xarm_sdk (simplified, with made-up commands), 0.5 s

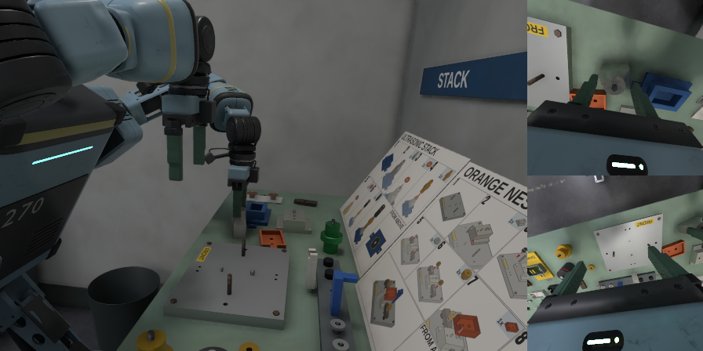R 430 -35 251, 0 0 -100, 0 100 0, 110. L 474 241 76, -1 -1 -100, 0 100 -1, 60. Base. Camera 627 -606 393, -11 96 -25, 99 12 5
right.set_servo_cartesian([430.4, -35.3, 251.3, -180.0, 0.0, 179.9])
right.set_gripper_position(850)
left.set_servo_cartesian([474.2, 241.0, 75.6, -179.4, -0.7, -179.9])
left.set_gripper_position(460)
base.move(0.0, 0.0, 0.0)

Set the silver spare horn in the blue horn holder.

left.set_servo_cartesian([474.1, 241.0, 71.4, -179.4, -0.6, -180.0])
left.set_gripper_position(151)
